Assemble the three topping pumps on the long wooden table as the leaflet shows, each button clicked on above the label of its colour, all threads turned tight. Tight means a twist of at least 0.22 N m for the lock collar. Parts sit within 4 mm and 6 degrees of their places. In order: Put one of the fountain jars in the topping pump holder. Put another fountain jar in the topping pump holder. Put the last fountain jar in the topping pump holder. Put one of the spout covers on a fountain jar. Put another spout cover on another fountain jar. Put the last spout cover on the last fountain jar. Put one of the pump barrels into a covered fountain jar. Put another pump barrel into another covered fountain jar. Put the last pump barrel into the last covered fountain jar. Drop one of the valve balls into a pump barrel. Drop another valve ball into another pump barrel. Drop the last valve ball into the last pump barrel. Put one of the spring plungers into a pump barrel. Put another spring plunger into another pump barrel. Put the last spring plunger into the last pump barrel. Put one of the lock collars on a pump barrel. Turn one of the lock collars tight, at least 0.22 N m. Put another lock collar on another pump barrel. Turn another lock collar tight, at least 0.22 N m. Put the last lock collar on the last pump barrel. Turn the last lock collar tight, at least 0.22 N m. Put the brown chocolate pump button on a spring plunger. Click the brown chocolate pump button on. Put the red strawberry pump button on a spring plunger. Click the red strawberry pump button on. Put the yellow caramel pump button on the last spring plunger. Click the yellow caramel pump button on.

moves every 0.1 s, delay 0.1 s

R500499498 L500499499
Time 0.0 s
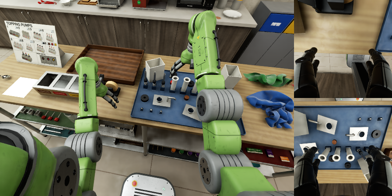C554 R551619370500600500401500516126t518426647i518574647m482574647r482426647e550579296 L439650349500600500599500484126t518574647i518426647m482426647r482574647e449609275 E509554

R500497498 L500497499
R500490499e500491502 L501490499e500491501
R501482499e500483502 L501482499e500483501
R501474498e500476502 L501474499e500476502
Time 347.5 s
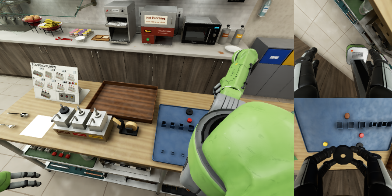C545 R611636383500600500401500517034t519476646i518525646m482526646r482475646e569588319 L372653271500600500582500557126t518574647i518426647m482426647r482574647e429617226 E465545

B506507500
B515518500
Ri501467485m501468486r501532486 B525531501
Ri501467485m501468486r501532486 B532539501
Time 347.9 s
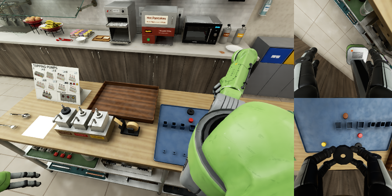C545 R609636383499600500401499517034t519476646i518525646m482526646r482475646e565588319 L370652271499600500582501557126t518574647i518426647m482426647r482574647e424617226 E465545

Ri501467486m501468487r501532487 B535542502
Ri501467486m501468487r501532487 B533540501
Ri501467486m501468487r501532487 B526532501
Ri501467486m501468487r501532487 B515519500
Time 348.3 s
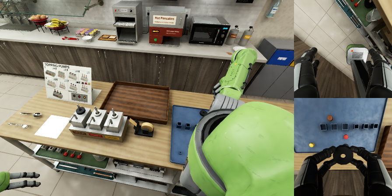C545 R612635383501600500401501517034t519476646i518525646m482525646r482475646e574588319 L373655271501600500582499557126t518574647i518426647m482426647r482574647e433617226 E465545

Ri501467486m501468487r501532487
Ri501467486m501468487r501532487
Ri501467486m501468487r501532487
Ri501467486m501468487r501532487
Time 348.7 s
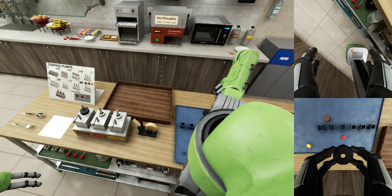C545 R611636382500600500401500517034t519476646i518525646m482525646r482475646e568588319 L372652271499600500582501557126t518574647i518426647m482426647r482574647e428617226 E465545

Ri501467486m502468487r502532487
Ri502467486m502468486r502532486
Ri502467486m502468486r502532486
Ri502467486m502468487r502532487
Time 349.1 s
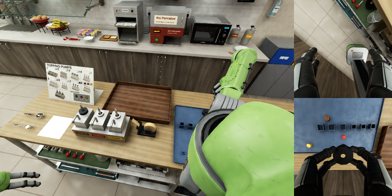C545 R611635383501600500401501517034t519476646i518525646m482525646r482475646e570588319 L372654271500600500582500557126t518574647i518426647m482426647r482574647e430617226 E465545

Ri502467486m502468487r502532487
Ri502467486m502468487r502532487
R500500499500499500500i502467486m502468486r502532486
R485499499500493500500i502467486m502468486r502532486
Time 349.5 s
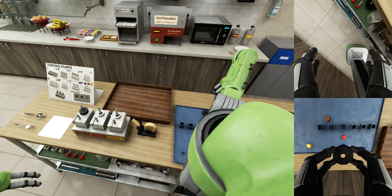C545 R611636383500600500401500517034t519476646i518525646m482525646r482475646e568588320 L372653271499600500582500557126t518574647i518426647m482426647r482574647e428617226 E465545

R468498497500485500500i502467486m502468486r502532486
R452498496500476500500i502467486m502468487r502532487e474510490
R442498495500470500500i502467486m502468487r502532487e470511488
R438499496499465501500i502467486m502468486r502532486
